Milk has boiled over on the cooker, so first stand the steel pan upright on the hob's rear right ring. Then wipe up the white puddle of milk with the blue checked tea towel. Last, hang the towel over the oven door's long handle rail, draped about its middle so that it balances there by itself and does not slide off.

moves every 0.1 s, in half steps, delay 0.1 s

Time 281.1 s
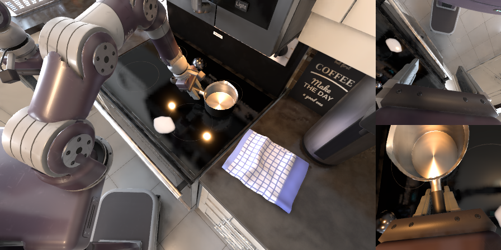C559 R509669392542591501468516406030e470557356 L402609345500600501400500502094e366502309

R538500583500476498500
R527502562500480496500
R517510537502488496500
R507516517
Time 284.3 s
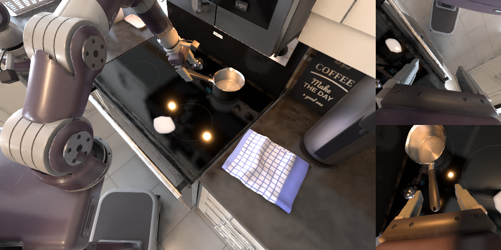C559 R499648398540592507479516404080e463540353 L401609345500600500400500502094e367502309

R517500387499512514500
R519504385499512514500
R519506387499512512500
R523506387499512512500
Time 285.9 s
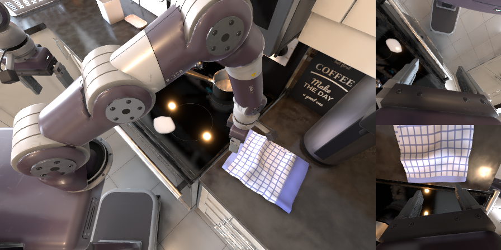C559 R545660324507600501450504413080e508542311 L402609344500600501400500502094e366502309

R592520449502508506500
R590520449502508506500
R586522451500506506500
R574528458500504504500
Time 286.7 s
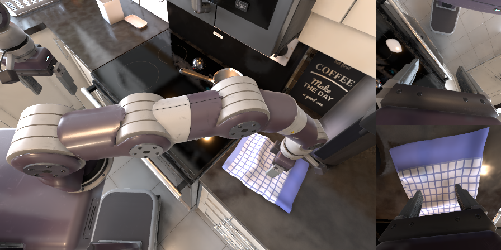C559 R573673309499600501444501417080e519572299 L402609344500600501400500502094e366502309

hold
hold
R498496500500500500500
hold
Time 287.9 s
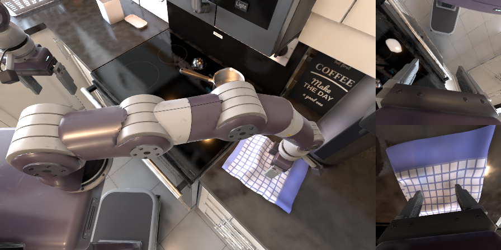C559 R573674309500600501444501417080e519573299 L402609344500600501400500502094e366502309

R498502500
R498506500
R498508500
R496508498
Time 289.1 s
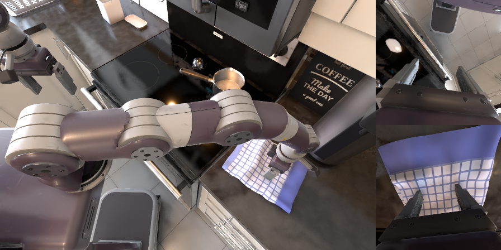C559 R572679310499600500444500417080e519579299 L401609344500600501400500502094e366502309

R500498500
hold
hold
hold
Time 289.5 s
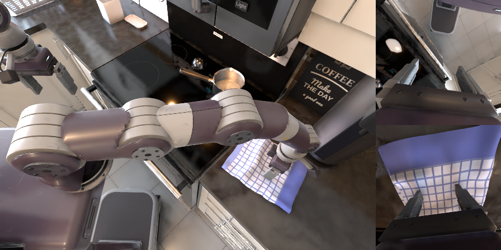C559 R573679310499600501444500417080e519578299 L402609344500600501400500502094e366502309

hold
R496498498500500500489
R496498498500502500500
R498498500500504500477
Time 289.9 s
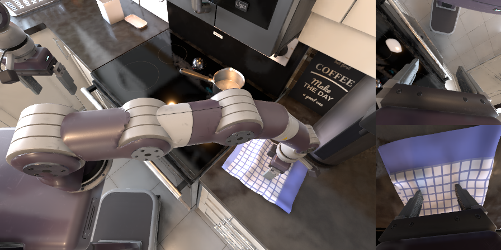C559 R573679309499600501443500418069e519578299 L402609344500600501400500502094e366502309

R498498500502504500500
R498498500502504498489
R498498500500504498500
R498498500500506500490
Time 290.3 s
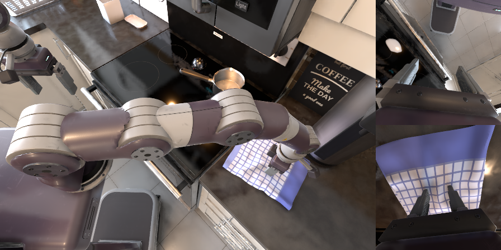C559 R573679309500600501441501419046e519578299 L402609344500600501400500502094e366502309

R498498500500506500488
R496498500500504500490
R496498500500504500490
R498498500500504500490
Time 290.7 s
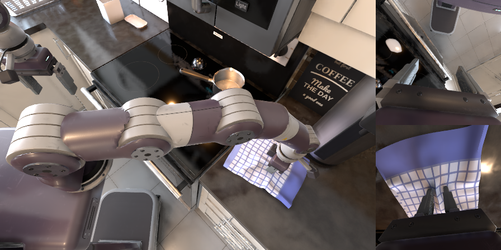C559 R573679310500600501438501422024e519578299 L402609344500600501400500502094e366502309

R498498498500504500490
R496498498500504500492
R496500500500506500493
hold
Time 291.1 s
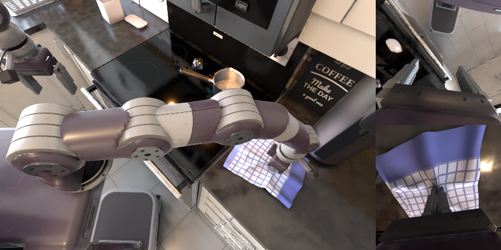C559 R573679310500600501435501424005e519578299 L402609344500600501400500502094e366502309

R498498500500502500495
hold
hold
R496476498
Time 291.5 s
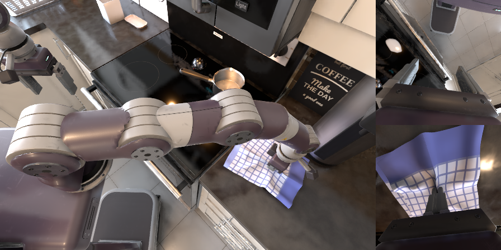C559 R573679310500600501434500425002e519578299 L402609344500600501400500502094e366502309

R494452500
R484430503
R471422506500504500500
R457434507500526502500
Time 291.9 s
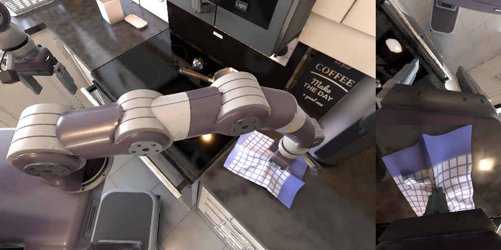C559 R570667310501600501434501425002e518563299 L402609344500600501400500502094e366502309

R449454510500548502500
R437466513500558502500
R427470516500560502500
R418472518500562502500
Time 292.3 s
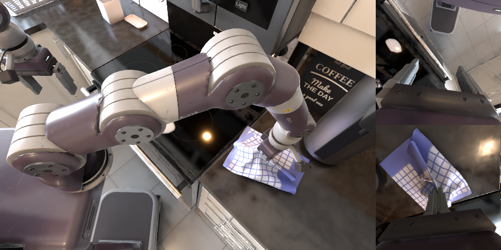C559 R558659313501600501410501456002e513547302 L402609344500600501400500502094e366502309

R416472518500562502500
R416476518500562502500
R416482518500562504500
R410486521500562502500
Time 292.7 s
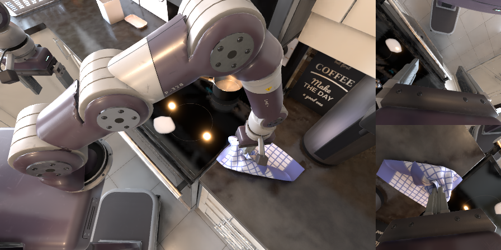C559 R540654317501600500400501499002e506536306 L402609344500600501400500502094e367502309

R404490521500562502500
R400496522500562502500
R400500522500562502500
R400504520500560502500
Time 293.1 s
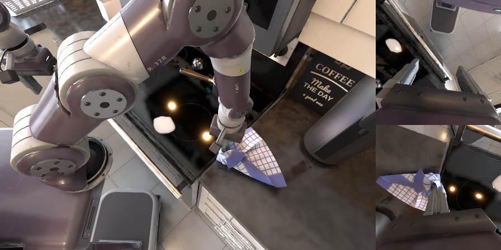C559 R520653321501600500410501543002e499529312 L402609344500600501400500502094e367502309

R404506521502558502500
R425504516502546502500
R447502510500532502500
R472502504500518502500
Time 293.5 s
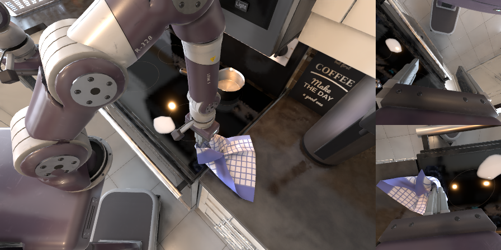C559 R504654325500600500429500570002e494527318 L402609345500600501400500502094e367502309

R490500501
hold
hold
hold
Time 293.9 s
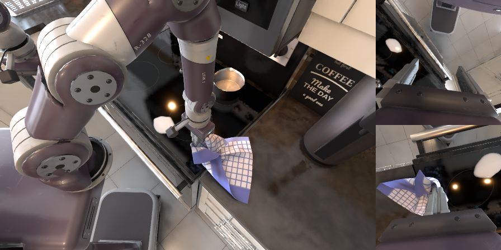C559 R503654325500600500431500572002e493528318 L402609344500600501400500502094e367502309

hold
R487512511 L478498504
R476530524500500498500e490530529 L453498512e490496499
R463548535e475548536 L424500520e488496501
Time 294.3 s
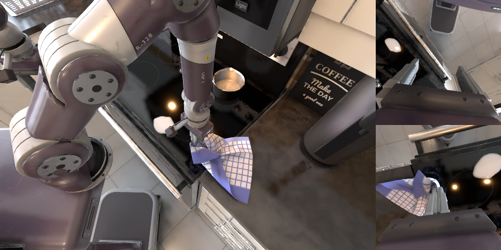C559 R501658328500600500431500572002e493530322 L397609346500600501400500502094e364502309

R457556543e461558537 L406500527e460490501
R452558546e455562539 L393498530e456492501
R452558548e455562539 L391498530e458494501
R452552550e453556540 L392498528e461496505
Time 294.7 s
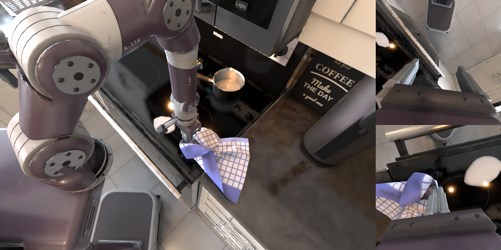C559 R492671337500600500431500572002e485543330 L377609352501600500400501502094e356500310

R450544550e453546542 L393500530e465498507
R450528550e455530543 L391500530502500502500e465500511
R452516548e459518541 L391500530e467502513
R452506544e463508541 L393498530e467504517
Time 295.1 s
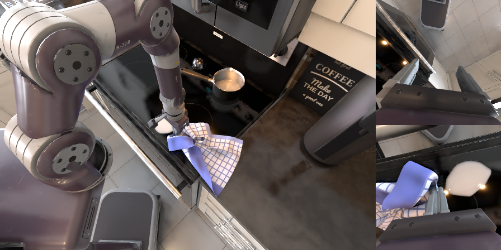C559 R482677348501600500431501572002e476550338 L354609358501600500400501502094e348500312

R448504544 L399498528e468506520
R448504544 L420498522e475506518
R450504544 L443500516e481506513
R450504544 L469500508e489504507
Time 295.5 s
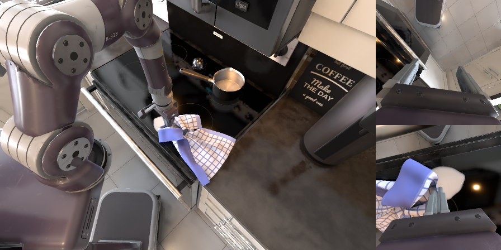C559 R473677357501600499431501572002e466551344 L337609363501600500400501502094e342501316

R450504544 Le498502502
R452504546
R452502546
R450502548 L498498500
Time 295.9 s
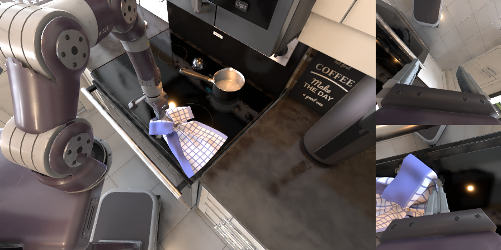C559 R463677367502600499431502572002e458552349 L336609363500600501400500502094e342501316

R450502548
R452500546
R452494544502502502500
R451474540502514502500
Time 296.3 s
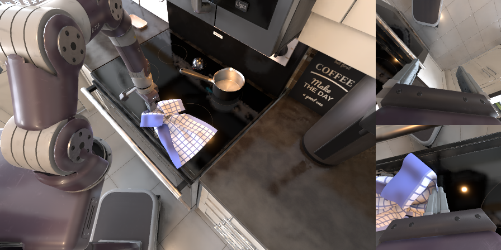C559 R453677377502600499431502573002e450554353 L336609364500600501400500502094e342501316

R447450534502528502500
R448424526502544502500
R449408516500552502500
R449398510500554502500
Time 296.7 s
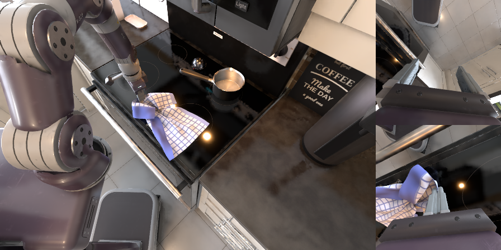C559 R443663383501600500454500589002e442543350 L336609364500600501400500502094e342501316

R450398504500554502500
R452400496498554502500
R453400488498554502500
R451400480498554502500
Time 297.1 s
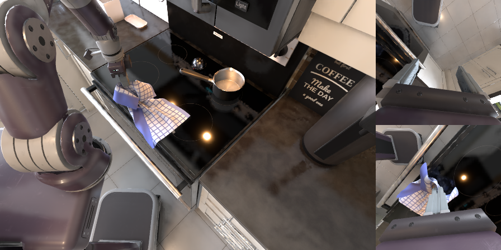C559 R432642383501600500492500600002e436528341 L336609364500600501400500502094e342501316

R452400472498556502500
R452402466498554500500
R453402464498552500500
R453402464498552502500
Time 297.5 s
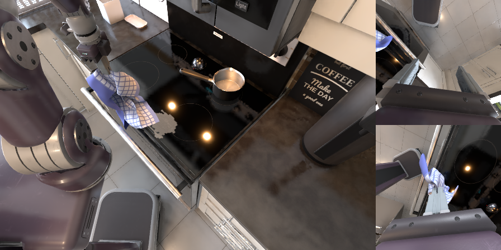C559 R422622377501600501531499595002e432515328 L336609364500600501400500502094e342501316

R455402462498552502500
R455404462498550502500
R457408465498546500500
R466426471498538500500
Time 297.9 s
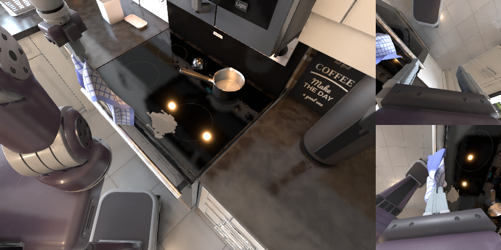C559 R412602370500600501562499578002e431507314 L336609364500600501400500502094e342501316

R477448480498528502500
R489472489498514502500
hold
hold
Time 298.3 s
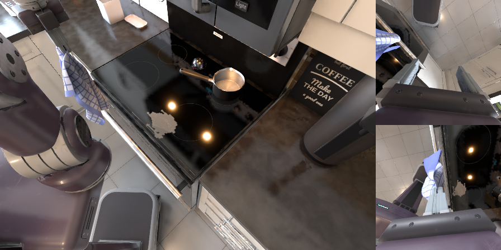C559 R409595368500600500572500570002e431504311 L336609364500600501400500502094e342501316

R502498498500502500500
hold
hold
hold
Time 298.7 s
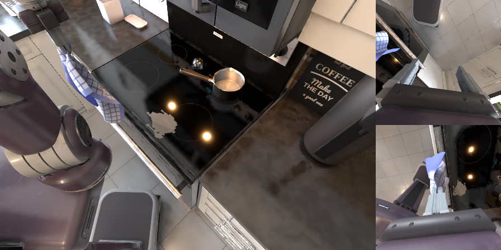C559 R409595368500600499572500569002e431504311 L336609364500600501400500502094e342501316

hold
L502498496
R504500496
L502496496
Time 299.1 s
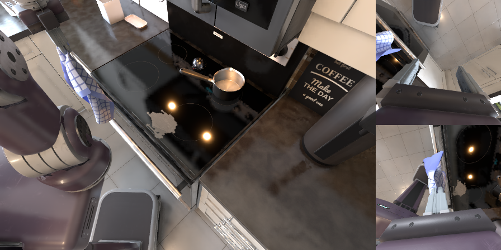C559 R409595368500600499572500569002e431504311 L336609364500600501400500502094e342501316

hold
hold
hold
Re498492504 Le502500500
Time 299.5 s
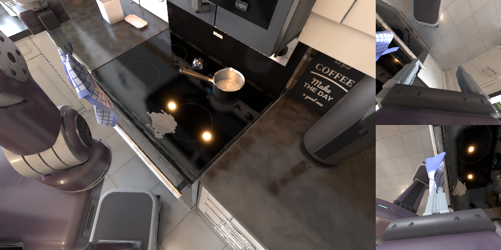C559 R409595368500600499572500569002e431504311 L336608364500600501400500502094e342501315

hold
hold
hold
hold
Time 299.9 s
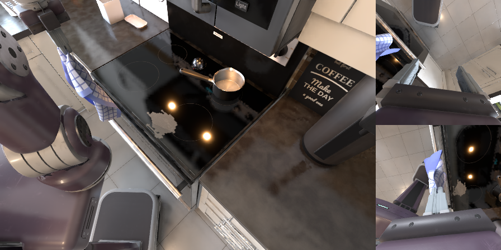C559 R409595368500600499572500569002e431503311 L336608364500600501400500502094e342501315

hold
hold
hold
hold
